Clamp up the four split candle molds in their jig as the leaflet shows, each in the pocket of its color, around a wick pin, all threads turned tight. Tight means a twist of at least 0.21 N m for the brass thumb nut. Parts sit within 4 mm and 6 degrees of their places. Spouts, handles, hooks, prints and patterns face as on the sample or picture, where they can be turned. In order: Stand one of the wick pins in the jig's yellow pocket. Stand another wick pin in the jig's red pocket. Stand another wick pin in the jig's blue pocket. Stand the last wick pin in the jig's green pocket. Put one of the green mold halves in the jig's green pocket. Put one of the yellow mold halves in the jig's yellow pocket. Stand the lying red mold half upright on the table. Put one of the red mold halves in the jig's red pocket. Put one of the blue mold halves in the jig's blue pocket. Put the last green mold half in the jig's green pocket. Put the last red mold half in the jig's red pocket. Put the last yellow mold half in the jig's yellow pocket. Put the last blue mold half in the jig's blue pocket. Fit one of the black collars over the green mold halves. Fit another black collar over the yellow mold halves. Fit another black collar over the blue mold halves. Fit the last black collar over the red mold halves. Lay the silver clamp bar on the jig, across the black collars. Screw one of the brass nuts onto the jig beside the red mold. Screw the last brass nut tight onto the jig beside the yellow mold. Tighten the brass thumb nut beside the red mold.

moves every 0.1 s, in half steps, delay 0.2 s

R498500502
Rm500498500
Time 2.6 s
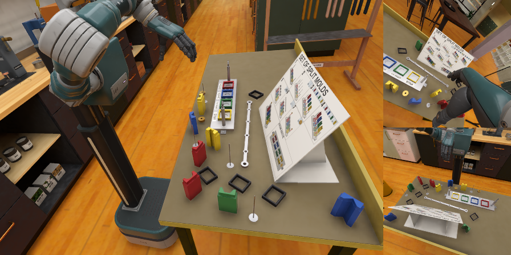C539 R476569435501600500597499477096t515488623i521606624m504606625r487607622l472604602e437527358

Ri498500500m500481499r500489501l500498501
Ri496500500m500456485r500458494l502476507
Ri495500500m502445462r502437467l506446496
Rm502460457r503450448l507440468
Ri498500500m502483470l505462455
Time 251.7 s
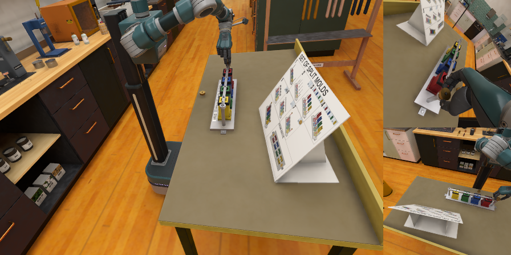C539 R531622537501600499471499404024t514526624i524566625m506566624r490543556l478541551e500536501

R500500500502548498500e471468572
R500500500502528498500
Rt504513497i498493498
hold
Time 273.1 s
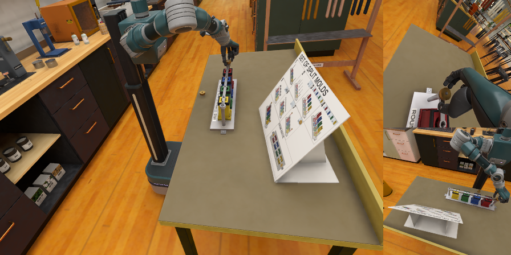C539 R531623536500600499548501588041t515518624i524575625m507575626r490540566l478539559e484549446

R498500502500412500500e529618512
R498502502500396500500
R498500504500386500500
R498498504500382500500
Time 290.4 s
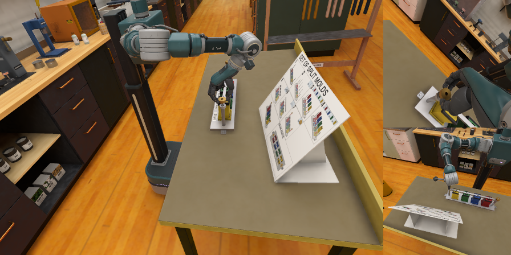C539 R514619438501600499400501499024t515527624i523566624m506567625r490543556l478541551e461554427

R498504502
R498508502
R498510502
R498510502
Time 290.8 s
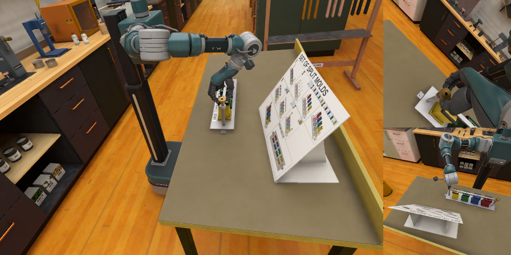C539 R514619438501600499400501499024t515527624i523567625m506567625r490543556l478541551e461554427

R498510502500506500500
R498508502500514500500
R498504502500532500500
R496502500500552500500e496506496
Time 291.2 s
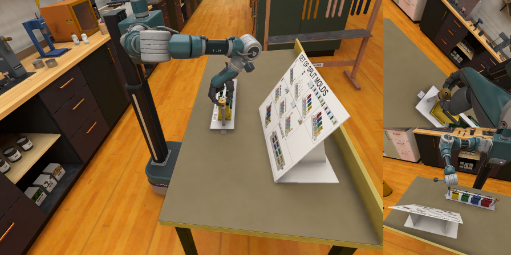C539 R514621438501600499400501501024t515527624i523566625m506567625r490543556l478541551e461555426

R496502502500584500500
R496502502500610500500
R496502502500626500500e444518472
R496502502500628500500
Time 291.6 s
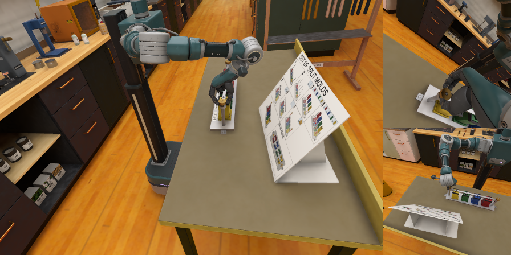C539 R513621438501600498410501543024t515527624i523566625m506567625r490543556l478541551e457557424

R496502504500628500500
R496502504500628498500
R496502504500628498500
R496502504500628498500
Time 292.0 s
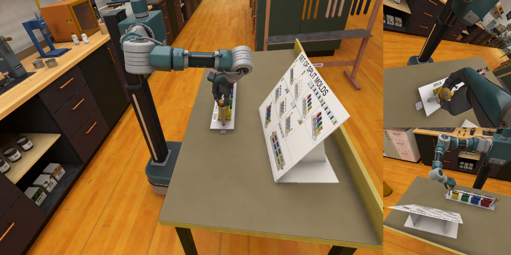C539 R513621438500600498474502597024t514527624i523566625m506567625r490543556l478541551e440561418

R498502504502622500500
R498502504502616498500
R500502504500606498500
R500500504500598498500
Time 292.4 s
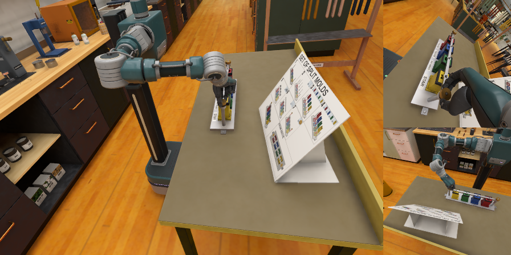C539 R513621438500600499555501583024t514527624i523566625m506567625r490543556l478541551e419568416

R500500502500594500500
R500502502500592498500
R500502504500592498500
R500500504500592498500
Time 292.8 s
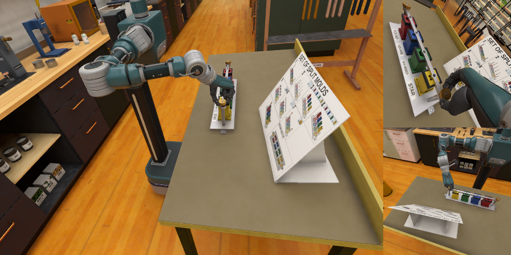C539 R513621438500600499595500531024t515527624i523566625m506567625r490543556l478541551e409572417

R500502502500594500500
R502502502498596500500
R502500500498604500500
R502500500498616500500
